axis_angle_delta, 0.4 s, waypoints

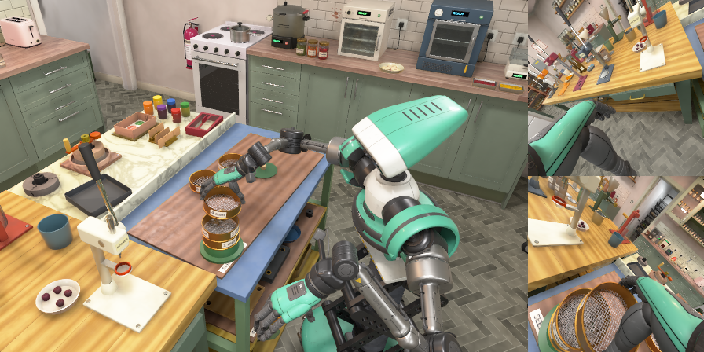R 559 -169 215, 11 -2 -99, 97 -21 11, 96, tips 15 -24 117, 21 115 119, 4 115 121, -12 111 119, -28 105 102. L 460 380 295, 0 0 -100, -100 0 0, 96, tips 15 12 123, 21 -106 124, 4 -106 125, -13 -107 122, -28 -104 102. Base. Camera 607 881 1051, -15 -80 -57, -99 17 2

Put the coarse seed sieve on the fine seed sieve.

right position: 0.5 1.4 -0.4; rotation: 0.84 -0.41 0.36 0.7; thumb: -0.3 1.2 0.3; index: -0.1 -0.9 0.3; middle: 0.0 -1.0 0.2; ring: 0.1 -0.7 0.2; little: 0.0 0.0 -0.1
left position: 0.0 0.0 0.0
base: 0.0 0.0 0.0
